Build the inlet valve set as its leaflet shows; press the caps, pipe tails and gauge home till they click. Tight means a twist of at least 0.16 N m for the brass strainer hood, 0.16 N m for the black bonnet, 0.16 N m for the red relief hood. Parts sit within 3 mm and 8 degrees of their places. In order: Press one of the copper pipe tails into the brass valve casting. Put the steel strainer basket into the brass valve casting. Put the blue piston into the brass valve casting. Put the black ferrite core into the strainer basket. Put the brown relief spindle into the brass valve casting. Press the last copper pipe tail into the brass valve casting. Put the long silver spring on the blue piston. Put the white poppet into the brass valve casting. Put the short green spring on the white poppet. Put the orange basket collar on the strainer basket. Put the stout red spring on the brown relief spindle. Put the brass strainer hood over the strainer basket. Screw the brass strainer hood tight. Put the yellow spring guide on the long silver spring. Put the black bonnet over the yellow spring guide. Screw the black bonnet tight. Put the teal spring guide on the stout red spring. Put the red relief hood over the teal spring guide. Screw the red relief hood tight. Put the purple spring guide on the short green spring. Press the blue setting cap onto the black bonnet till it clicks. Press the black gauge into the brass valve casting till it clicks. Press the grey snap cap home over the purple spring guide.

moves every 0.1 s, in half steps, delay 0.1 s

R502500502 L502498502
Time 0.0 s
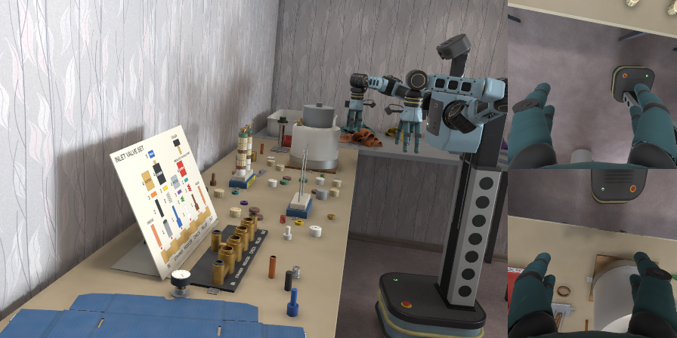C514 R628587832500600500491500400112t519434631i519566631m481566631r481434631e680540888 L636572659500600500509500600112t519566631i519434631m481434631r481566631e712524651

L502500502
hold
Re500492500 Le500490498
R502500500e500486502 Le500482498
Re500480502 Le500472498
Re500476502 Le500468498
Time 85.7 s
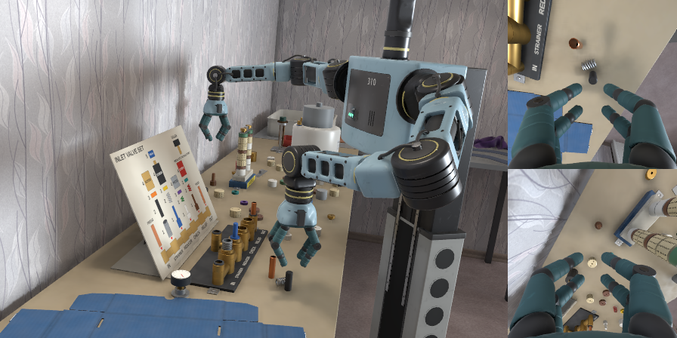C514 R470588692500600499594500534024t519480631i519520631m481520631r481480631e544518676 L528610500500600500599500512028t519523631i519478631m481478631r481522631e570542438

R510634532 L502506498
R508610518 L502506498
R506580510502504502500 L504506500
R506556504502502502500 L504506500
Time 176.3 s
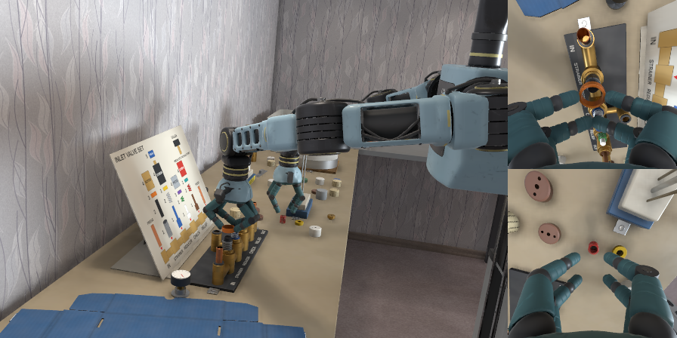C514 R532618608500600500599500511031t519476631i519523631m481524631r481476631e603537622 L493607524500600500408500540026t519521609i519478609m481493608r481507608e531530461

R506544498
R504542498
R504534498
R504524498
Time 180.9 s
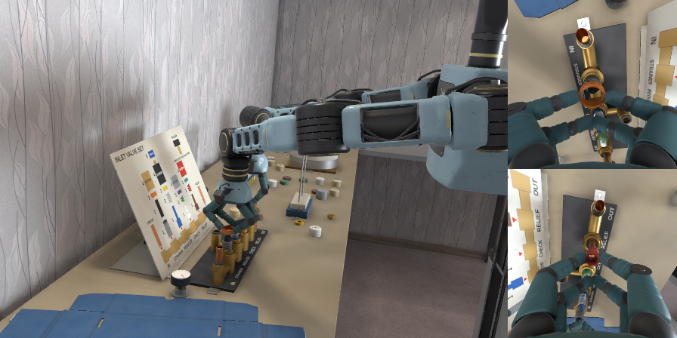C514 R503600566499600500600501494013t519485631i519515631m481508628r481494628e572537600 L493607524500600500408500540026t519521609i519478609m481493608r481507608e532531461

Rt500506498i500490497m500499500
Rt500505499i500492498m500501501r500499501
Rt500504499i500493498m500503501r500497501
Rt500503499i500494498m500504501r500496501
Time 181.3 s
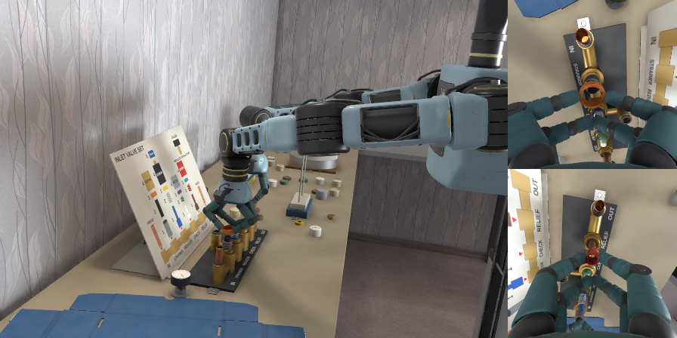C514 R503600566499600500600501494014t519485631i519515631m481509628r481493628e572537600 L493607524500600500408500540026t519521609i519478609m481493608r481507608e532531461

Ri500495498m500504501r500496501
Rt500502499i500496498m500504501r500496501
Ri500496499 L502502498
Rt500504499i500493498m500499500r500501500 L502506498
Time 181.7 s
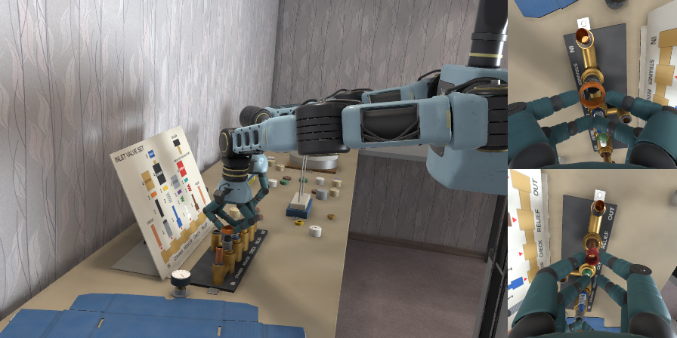C514 R503600566499600500600501494015t519485631i519516631m481513630r481489630e572537600 L493607524500600500408500540026t519521609i519478609m481493608r481507608e532531461

Rt500507497i500489496m500494498r500506498 L502508500498500502500
Rt500510496i500486494m500490496r500510496 L502510500
Rt500509497i500487495m500493497r500507497 L504510500
Rt500507498i500488496m500497499r500503499 L504512498500500500500
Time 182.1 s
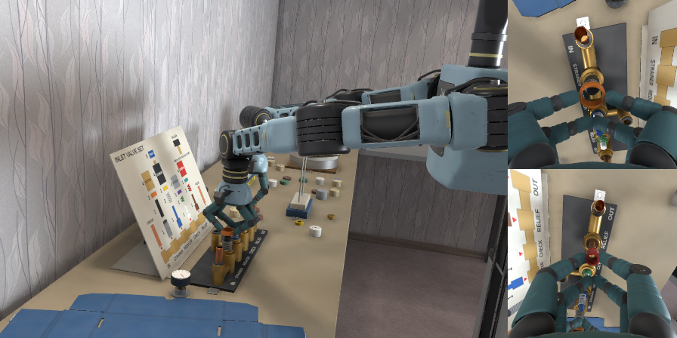C514 R503600566499600500600501494013t519486631i519515631m481508628r481495628e572537600 L493609524499600499408500540026t519521609i519478609m481493608r481507608e532532462

Rt500506498i500490496m500500501r500501500 L504514498
Ri500491497m500501501r500499501 L502514498
Rt500504499i500493498m500502501r500498501 L502514498
Rt500503499i500494498m500503501r500497501 L502514498
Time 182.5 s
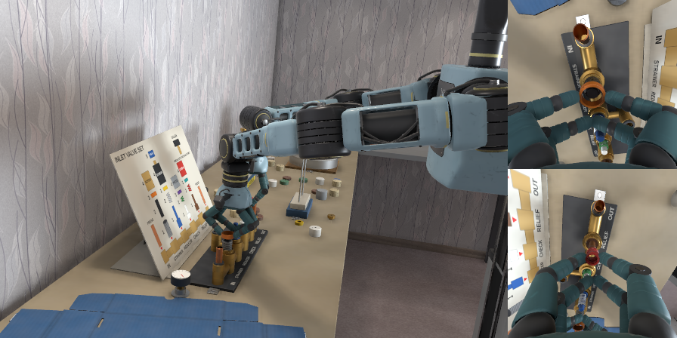C514 R503600566499600500600501494014t519485631i519515631m481509629r481493629e572537600 L493611524500600499408500540026t519521609i519478609m481493608r481507608e533533463

Ri500495498m500504501r500496501 L502512498
Rt500502499m500504501r500496501 L502510498
Ri500496499 L502510498
Rt500504499i500493498m500499500r500501500 L502512498
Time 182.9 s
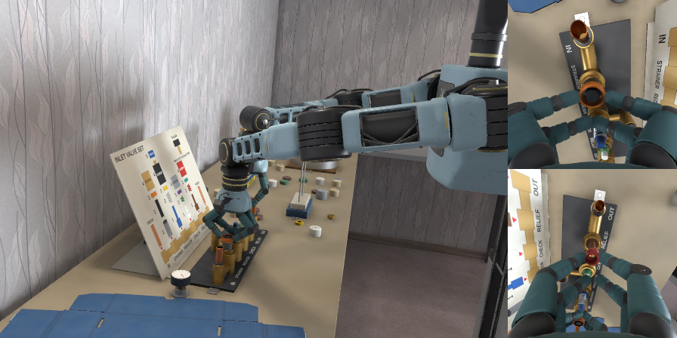C514 R503600566499600500600501494015t519484631i519516631m481513630r481490629e572537600 L493613524500600499409500540026t519521609i519478609m481493608r481507608e533534464

Rt500507498i500489496m500494498r500505498 L502514498
Rt500510496i500485494m500490496r500510496 L504514498
Rt500509497m500492497r500507497 L504514498
Rt500507498i500489496m500498499r500502499 L502512498
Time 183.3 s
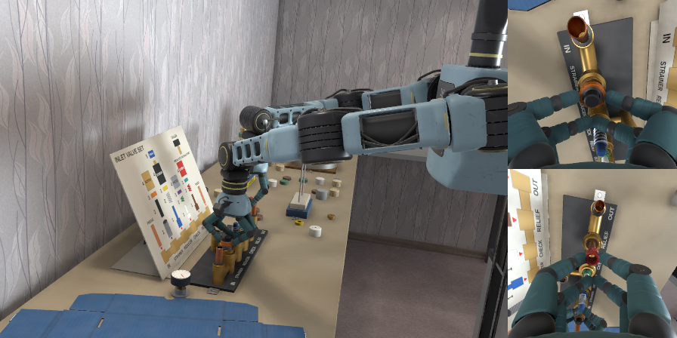C514 R503600566499600500600501494013t519486631i519515631m481508628r481495628e572537600 L493616524500600499408500540026t519521609i519478609m481493608r481507608e534535464

Rt500505499i500491497m500501501r500499501 L502512498
Rt500504499i500493498m500503501r500497501 L502510498
Rt500503499i500494498m500504501r500496501
Ri500495498m500504501r500496501
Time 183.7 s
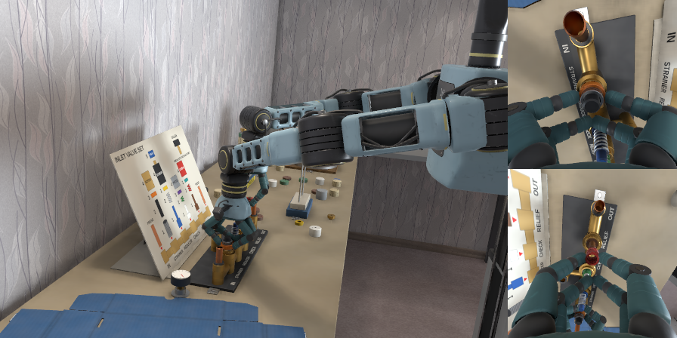C514 R503600566499600500600501494014t519485631i519515631m481510629r481492629e572537600 L493618524500600499409500540026t519521609i519478609m481493608r481507608e534536465

Rt500503499i500496498m500504501r500496501
Ri500496499
Rt500504499i500493498m500499500r500501500
Rt500506498i500490497m500496499r500504499
Rt500507497i500489496m500494498r500506498
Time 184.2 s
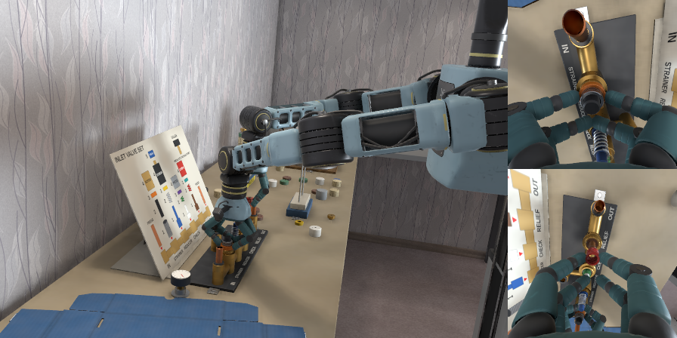C514 R503600566499600500600501494014t519485631i519516631m481512630r481490629e572537600 L493618524500600499408500540026t519521609i519478609m481493608r481507608e534537465

Rt500506498i500490497m500496499r500504499
Rt500504498i500493497m500501500r500499500 Lt500498499i500503499
R500500500t500503499i500494498m500504501r500497501 Lt500499500i500501500m500501500r500499500
R500500502502500502500i500495498r500496501 Lt500501500i500499500m500499500r500501500
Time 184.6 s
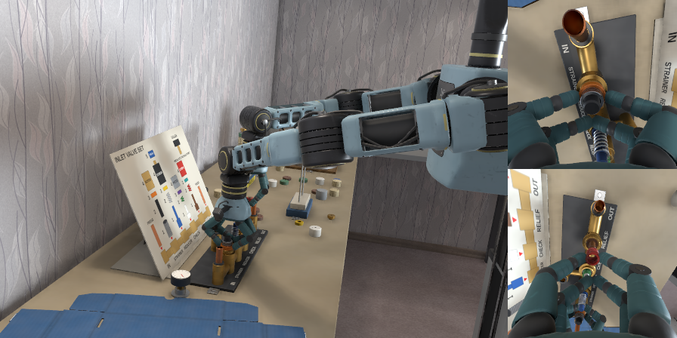C514 R503600566499600500600501494014t519485631i519515631m481509629r481493628e572537600 L493618524500600499408500540027t519521609i519478609m481493608r481507608e534537465

Rt500504499i500494498m500501501r500499501 Lt500503500i500497500m500497500r500504500
Rt500507498i500489496m500496499r500504499 Lt500504501i500496501m500494500r500506500
Rt500509497i500486495m500493497r500507497 Lt500511507i500489508m500481503r500519503
Rt500508497i500487495 L504492498t500506504i500494505
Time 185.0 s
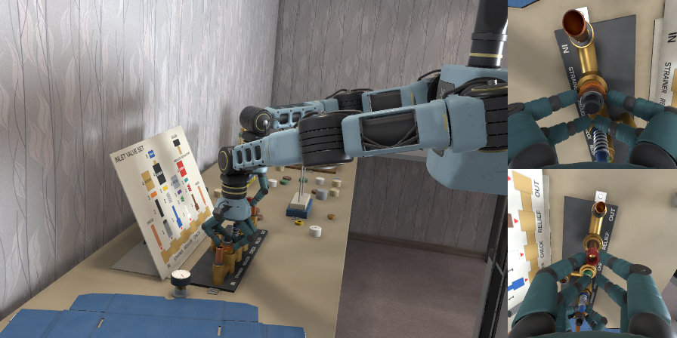C514 R503600567499600501600501494014t519485631i519515631m481510629r481492629e572537600 L493618524500600499408500540033t519524610i519475610m481490608r481511609e534537465

Rt500506498i500490496m500499499r500501499 L504470496500502500500t500501501i500499501
Rt500504499i500492497m500502501r500498501 L506444494500510500500t500497497m500493501
Rt500503499i500494498m500504502r500496502 L514424486500538500500t500498498
L522418476500566500500
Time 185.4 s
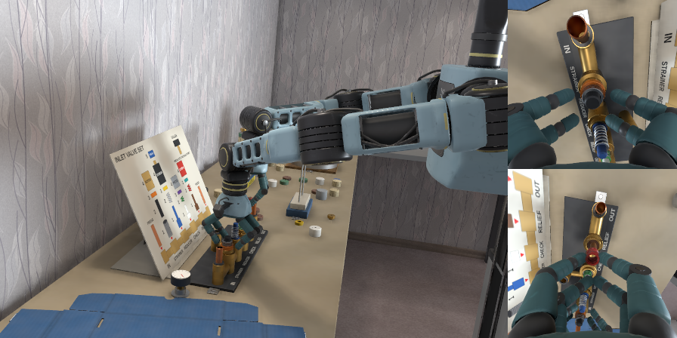C514 R503600567499600501600501494014t519485631i519515631m481509628r481493628e572537600 L493613524499600499410500543039t519527612i519472613m481474611r481526611e532533462

Rt500503499i500495498m500503501r500497501 L530430468500590500500r500501500
Ri500496499m500503501r500497501 L532448462500602498500e484460446
L534466460498608498500e490470448
Ri500494498m500501500r500499500 L534480460498608498500
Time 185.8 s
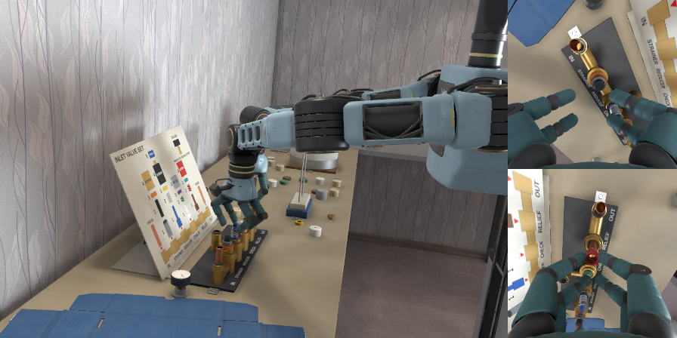C514 R503600567499600501600501494015t519485631i519516631m481512630r481490630e572537600 L497603520499600500438500579039t519527612i519473612m481473611r481527611e529526452

Rt500505498i500492497m500498499r500502499 L534488462498608498500
L534494462498608498500
Rt500506498i500491497m500496499r500504499 L534496462500608498500
Rt500507498i500488496m500495498r500505498 L536500462500610498500
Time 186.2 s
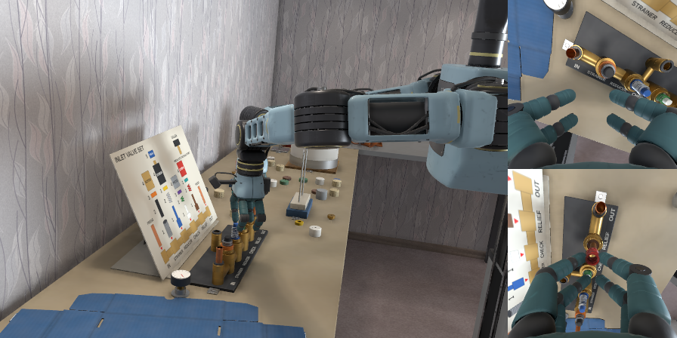C514 R503600567499600501600501494014t519485631i519516631m481511629r481491629e572537600 L502601514499600499492501600039t519527612i519473612m481473611r481527611e529524444

Ri500487495m500495498r500505498 L536502462500610500500
Ri500489496m500497499r500503499 L534502462500610500500
Rt500505498i500491496m500501500r500499500 L534502464498608500500
Rt500504499i500493498m500503501r500497501 L534502464498608498500
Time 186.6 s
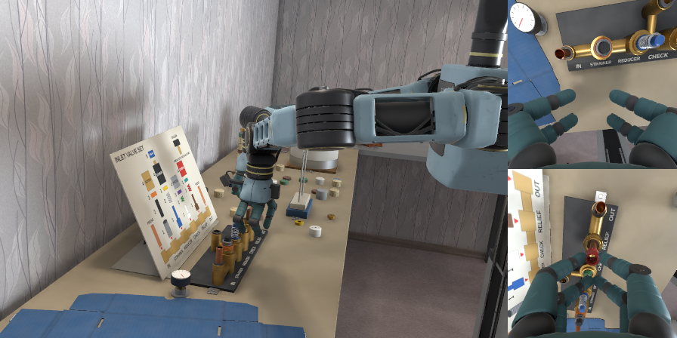C514 R503600566499600501600501494014t519485631i519515631m481508628r481494628e572537600 L507601508499600500550501587039t519527612i519473612m481473611r481527611e529523437

Rt500503499i500494498m500504501r500496501 L534504464498608498500
Ri500495498 L534504464500606498500
Rt500504499i500494498r500498501 L532502466500598498500e504490472
Rt500506498i500492497m500498500r500502500 L528502470500586500500
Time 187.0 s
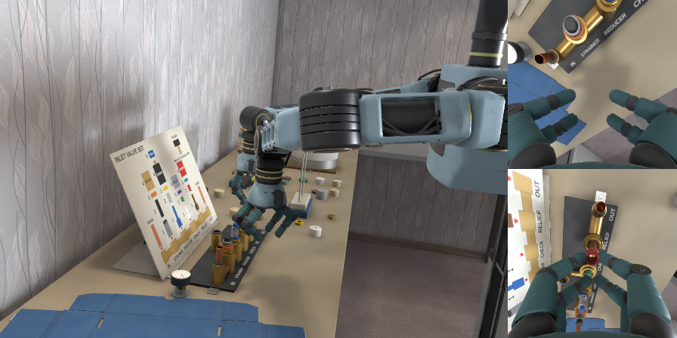C514 R503600567499600501600501494014t519485631i519515631m481512629r481491629e572537600 L512602503499600500589501546039t519527612i519473612m481473611r481527611e530523431

Rt500507498i500489496m500495499r500504499 L518500480500560500500
Rr500505498 L512500488
Rt500506498i500490496m500498499r500502499
Rt500504498i500492497m500502500r500499500
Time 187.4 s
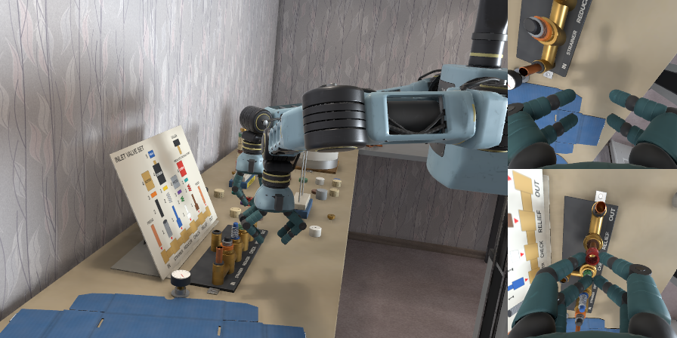C514 R503600566499600501600501494014t519485631i519515631m481508628r481494628e572537600 L515602500499600500599501515039t519527612i519473612m481473611r481527611e530521429

Rt500503499i500494498m500503501r500497501
Ri500495498m500504501r500496501
Rt500504499i500494498m500502501r500498501
Rt500506498i500491497m500499500r500501500
Rt500507498i500489496m500496499r500504499
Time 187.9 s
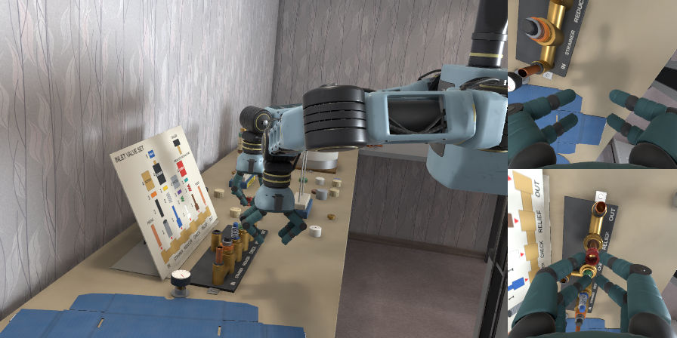C514 R503600566499600501600501494014t519485631i519515631m481511629r481491629e572537600 L515602500500600500599500514039t519527612i519473612m481473611r481527611e530521429

hold
Rt500506498i500490496m500498499r500502499
Rt500504498i500492497m500501500r500499500
Rt500503499i500494498m500503501r500497501
Ri500495498m500504501r500496501
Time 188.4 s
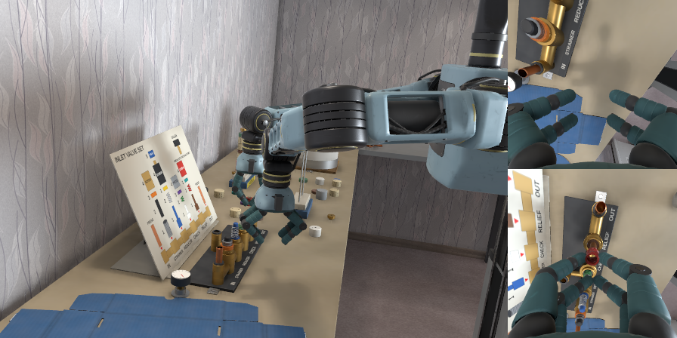C514 R503600566499600501600501494014t519485631i519515631m481510629r481492629e572537600 L515602500500600500599500514039t519527612i519473612m481473611r481527611e530521429

Rt500504499i500494498m500502501r500498501
Rt500506498i500492497m500499499r500501499
Rt500507498i500489497m500496499r500504499
Ri500489496r500505498
R502500500r500503499 L502500500
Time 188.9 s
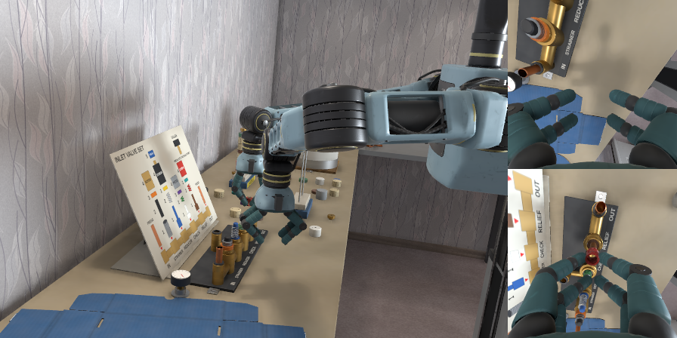C514 R503600566499600501600501494014t519485631i519515631m481509628r481493628e572537600 L515602500500600500599500514039t519527612i519473612m481473611r481527611e530521429

Rt500506498i500491497m500499500r500501500 L502500502
Rt500504499i500493498m500502501r500498501
Ri500494498m500503501r500497501
Rt500503499i500495498m500504501r500496501
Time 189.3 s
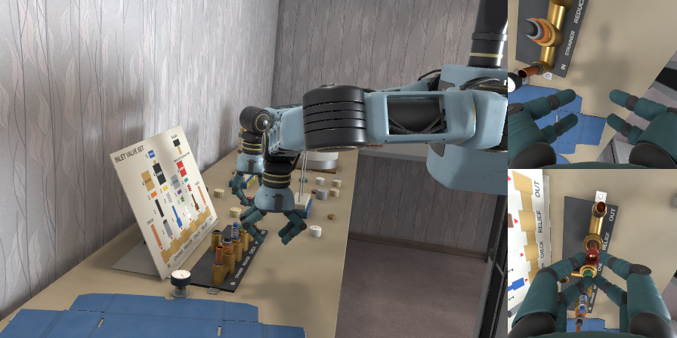C514 R503600567499600501600501494014t519485631i519515631m481510629r481493629e572537600 L515602500500600500599500514039t519527612i519473612m481473611r481527611e530521429

Rt500503499i500496498m500504501r500496501
R504498500i500496499
Rt500502499i500496499r500498501
R504500500t500504499i500493498m500499500r500501500
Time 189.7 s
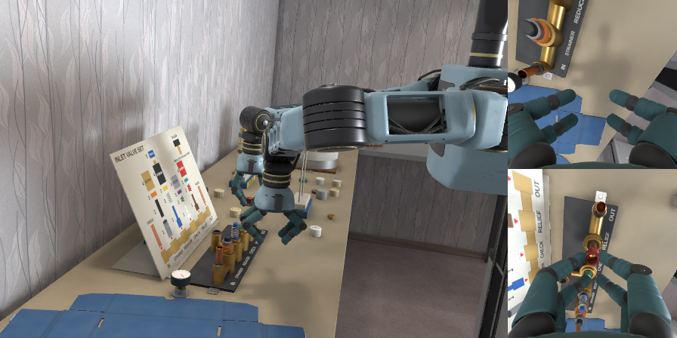C514 R503600567499600501600501494015t519485631i519516631m481513630r481489630e572537600 L515602500500600500599500514039t519527612i519473612m481473611r481527611e530521429

R504504500t500505498i500491497m500497499r500503499
R504506500t500506498i500490496m500496498r500505498
R504508498502500502500i500491497m500497499r500503499
R504508498t500505499i500492498m500499500r500501500
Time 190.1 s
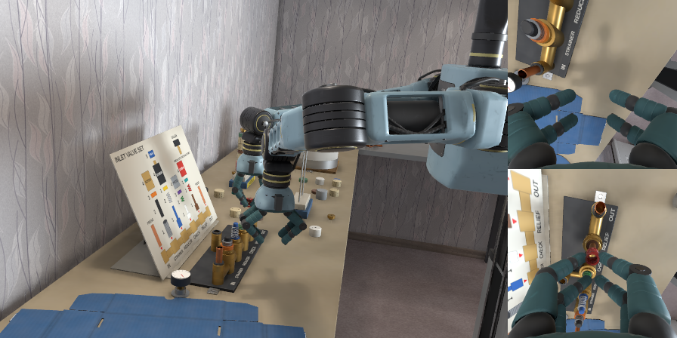C514 R503601567498600501600502494014t519485631i519515631m481510629r481493628e573537600 L515602500500600500599500514039t519527612i519473612m481473611r481527611e530521429

R502508498t500504499i500493498r500499501
R502508500i500494498m500502501r500498501
R502508500500500500500t500503499m500503501r500497501
R502510500i500495498
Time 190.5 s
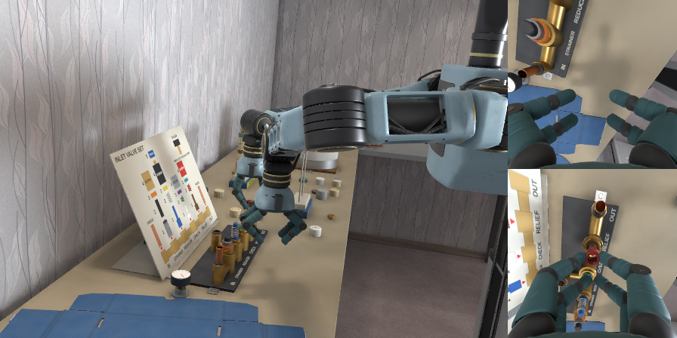C514 R503603567498600501600502494014t519485631i519516631m481511629r481491629e573538600 L515602500500600500599500514039t519527612i519473612m481473611r481527611e530521429

R502512500t500502499i500496499m500503501r500497501
R502514500
R502514498i500497499
R502514498i500496498
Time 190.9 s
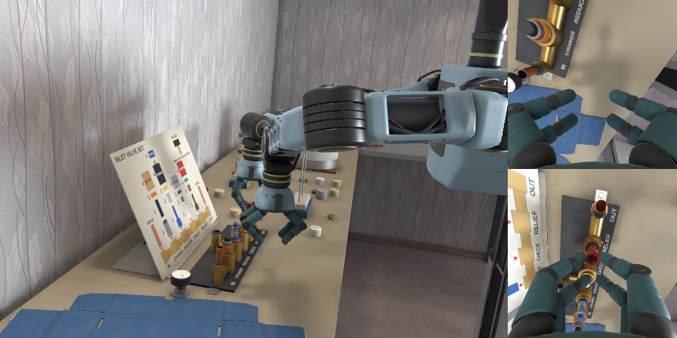C514 R503605567498600501600502494015t519485631i519516631m481513630r481489630e573539599 L515602500500600500599500514039t519527612i519473612m481473611r481527611e530521429

R502514498t500504499i500494498m500499500r500501500
R504514500t500505499i500492498m500497499r500503499
R504514500t500506498i500491497m500496498r500504498
R502514500t500505499m500497499r500503499
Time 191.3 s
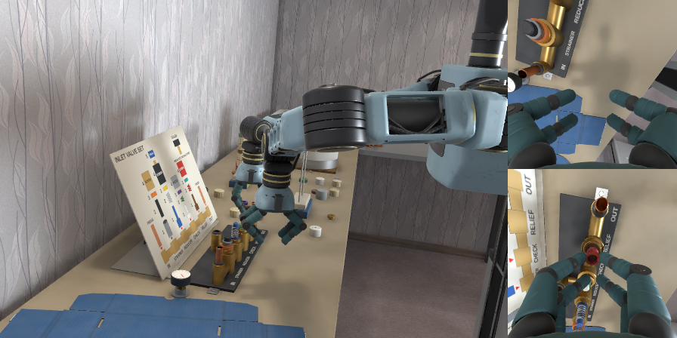C514 R503607567498600501600502494014t519485631i519516631m481512630r481491630e573540599 L515602500500600500599500514039t519527612i519473612m481473611r481527611e530521429

R502514500t500504499i500494498m500500499r500500499
R502514500t500503499i500495498m500502501r500498501
R502514500t500503499m500503501r500497501
R502512500i500496499m500503501r500497501
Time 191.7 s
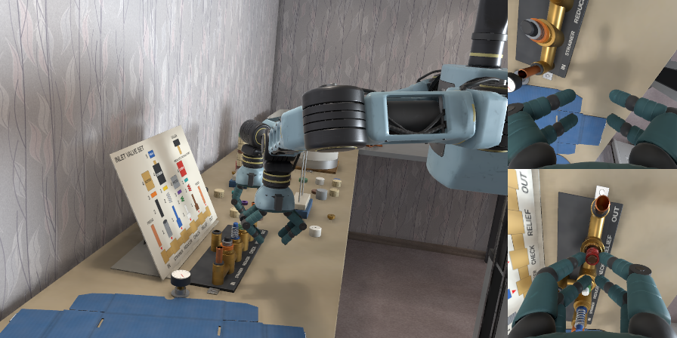C514 R503610567498600501600502494015t519485632i519516631m481512629r481490629e573541598 L515602500500600500599500514039t519527612i519473612m481473611r481527611e530521429

Rt500502499
R504504498i500497499m500502501r500498501
hold
Rt500503499i500494498m500499500r500501500
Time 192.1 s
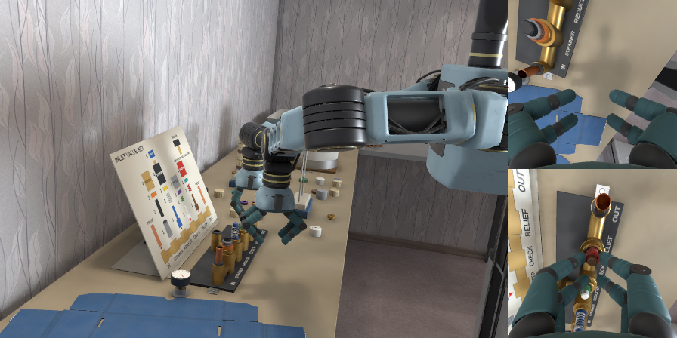C514 R503611567498600501600502494015t519485631i519516631m481514630r481488630e573541598 L515602500500600500599500514039t519527612i519473612m481473611r481527611e530521429

R502500500t500505498i500491497m500496498r500504498
Rm500495498r500505498
hold
Rt500506498i500490496m500497499r500503499
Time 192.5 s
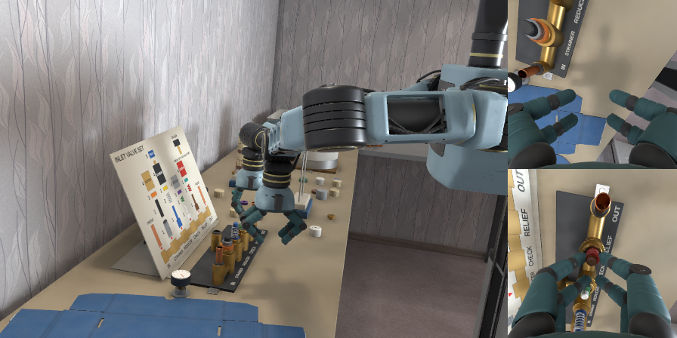C514 R503611567498600501600502494014t519485631i519516631m481510629r481492629e573541598 L515602500500600500599500514039t519527612i519473612m481473611r481527611e530521429

Rt500503499i500495498m500499500r500501500
R502498500t500500501i500501500m500502500r500498500
Rt500498500i500502500m500504501r500496501
Rt500496500i500504500m500507501r500493501
R504482500t500489499i500510500m500513501r500486501
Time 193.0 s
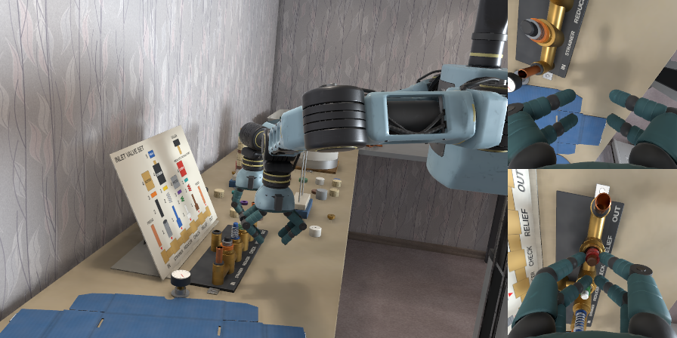C514 R503611567498600501600502494017t519484631i519517631m481512629r481491629e573541598 L515602500500600500599500514039t519527612i519473612m481473611r481527611e530521429

R506456500t500489500i500510500m500513502r500485502
R528430504500504500500t500492500m500511501r500487501
R566416512500510500500r500492501
R606420525500516500500
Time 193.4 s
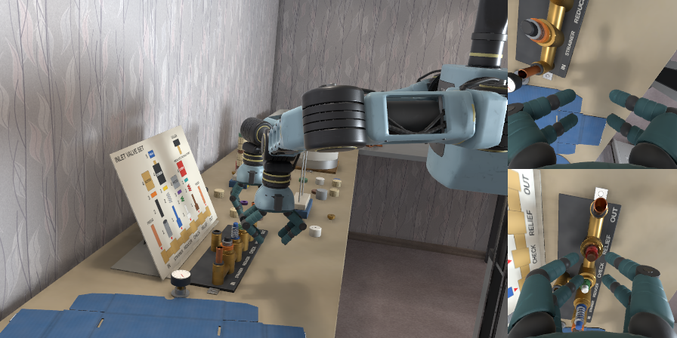C514 R505605567498600501600502493037t519473631i519527631m481524631r481476631e575538603 L515602500500600500599500514039t519527612i519473612m481473611r481527611e530521429

R640436537500520498500
R658458547498522498500
R666478555498526498500r500499500
R666492565498528498500
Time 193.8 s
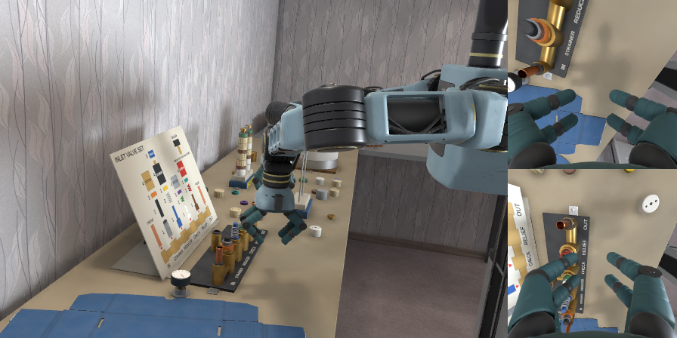C514 R525595573497600501598503483039t519473631i519527631m481527631r481474631e592535618 L515602500500600500599500514039t519527612i519473612m481473611r481527611e530521429

R664500573498528496500
R658506585498530496500
R649510593498530496500
R641512605500532496500
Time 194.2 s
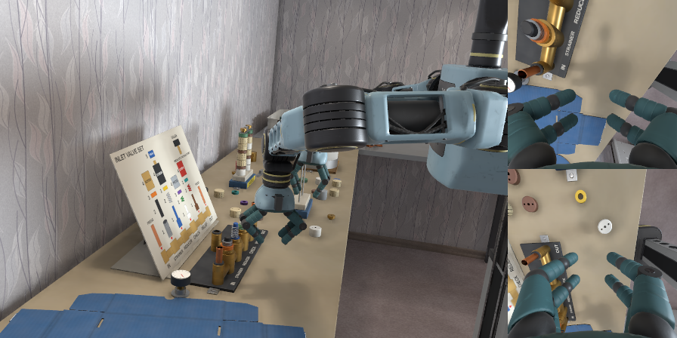C514 R550595585497600501595503468039t519473631i519528631m481527631r481473631e618528627 L515602500500600500599500514039t519527612i519473612m481473611r481527611e530522429

R631512617500532496500
R619512629500532496500
R607512637500532498500
R593510647500532498500e602444471
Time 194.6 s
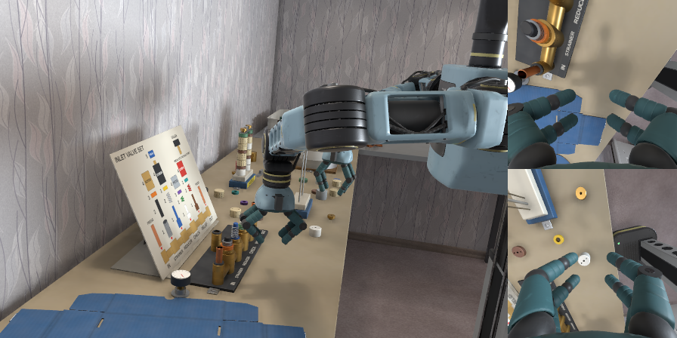C514 R570597603499600500588501452039t519473631i519528631m481527631r481473631e641516626 L515602500500600500599500514039t519527612i519473612m481473611r481527611e530522429

R581510654500532498500
R567510660500532498500
R555510664500530498500
R541510668502530500500
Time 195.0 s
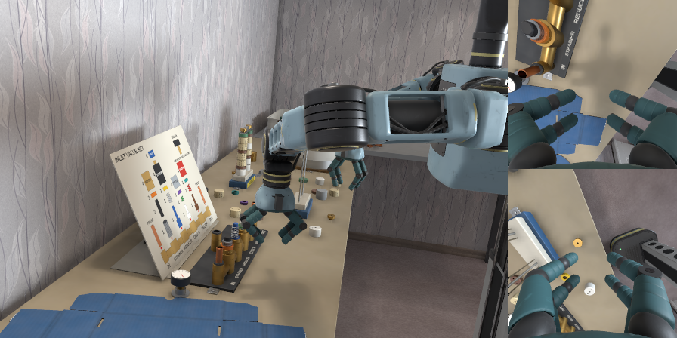C514 R582599627499600499578500438039t519473631i519528631m481527631r481473631e651511622 L515602500500600500599500514039t519527612i519473612m481473611r481527611e530521429

R529510670502528500500
R517510666502526500500
R507508658502524500500
R501506632502520500500
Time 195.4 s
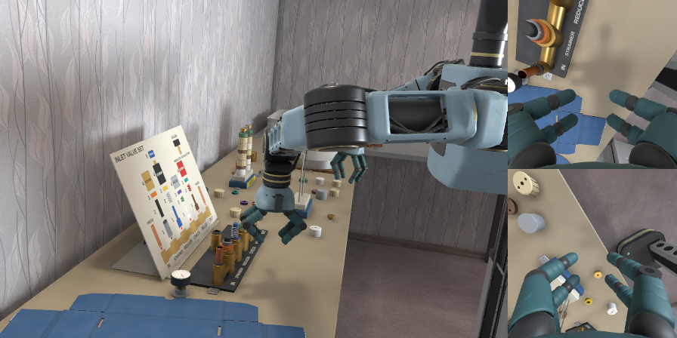C514 R586601654500600499568499427039t519473631i519528631m481527631r481473631e647513624 L515602500500600500599500514039t519527612i519473612m481473611r481527611e530521429

R497504596504514500500
R498500558504510500500
hold
R500498508502502500500
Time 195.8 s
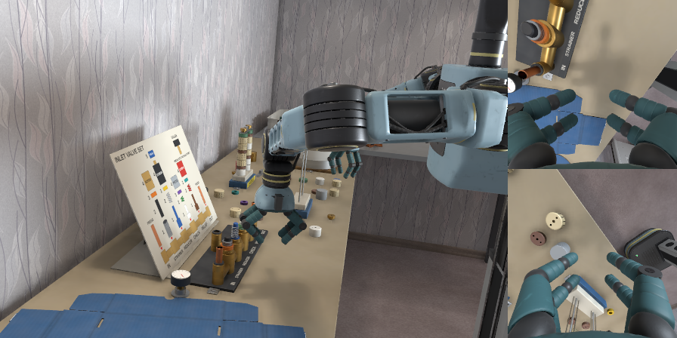C514 R586602669500600499562500422039t519473631i519528631m481527631r481473631e642516626 L515602500500600500599500514039t519527612i519473612m481473611r481527611e530521429

hold
R500500498
hold
hold
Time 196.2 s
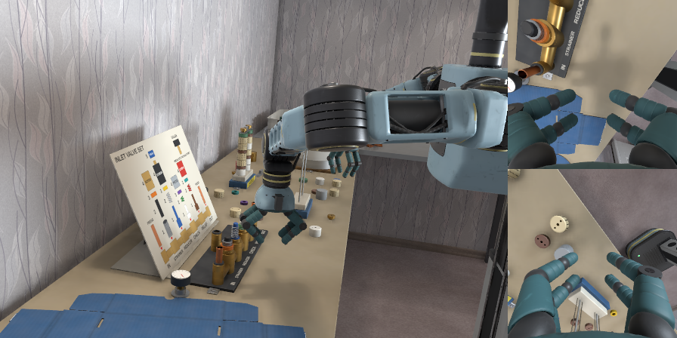C514 R586602670500600500562500421039t519473631i519528631m481527631r481473631e642517626 L515602500500600500599500514039t519527612i519473612m481473611r481527611e530521429

B500499501
B500495502
B501490504
B501484507
